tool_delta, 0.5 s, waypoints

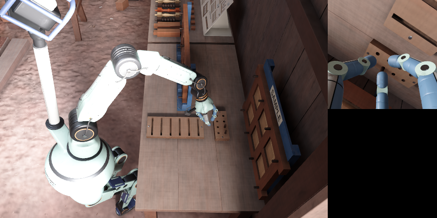R 222 1180 788, 31 92 -22, 8 21 98, 22, tips 0 -19 147, 16 9 147, -16 9 146. Base. Camera 1289, 0 81 59, 100 0 0

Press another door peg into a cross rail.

R417520524473533553501t500500500i500500500m500500500 B500500500
